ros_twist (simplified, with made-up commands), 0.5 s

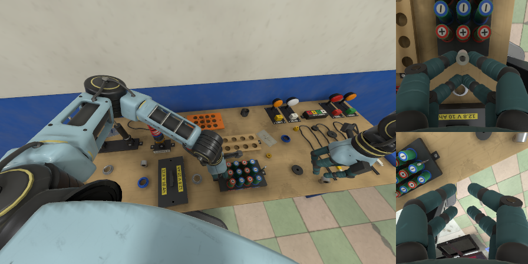R 391 -301 1039, 0 0 -100, -2 -100 0, 14, tips 18 -15 131, 19 15 131, -19 15 131, -19 -14 131. L 328 -1 926, 14 -25 -96, -90 -43 -2, 9, tips 19 13 131, 19 -12 131, -19 -5 130, -19 6 130. Base. Camera 122 22 1447, 55 19 -81, 32 -95 0

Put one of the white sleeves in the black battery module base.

right_twist: {linear: {x: 0.000, y: 0.000, z: 0.000}, angular: {x: 0.00, y: 0.00, z: 0.00}}
right_gripper: {position: 0.015}
right_thumb: {thumb_x: 0.000, thumb_y: 0.000, thumb_z: 0.000}
right_index: {index_x: 0.000, index_y: 0.000, index_z: 0.000}
right_middle: {middle_x: 0.000, middle_y: 0.000, middle_z: 0.000}
right_ring: {ring_x: 0.000, ring_y: 0.000, ring_z: 0.000}
left_twist: {linear: {x: 0.001, y: 0.000, z: -0.009}, angular: {x: 0.00, y: 0.00, z: 0.00}}
left_gripper: {position: 0.000}
left_thumb: {thumb_x: 0.000, thumb_y: 0.000, thumb_z: 0.000}
left_index: {index_x: 0.000, index_y: 0.000, index_z: 0.000}
left_middle: {middle_x: 0.000, middle_y: 0.000, middle_z: 0.000}
left_ring: {ring_x: 0.000, ring_y: 0.000, ring_z: 0.000}
cmd_vel: {linear: {x: 0.000, y: 0.000}, angular: {z: 0.000}}
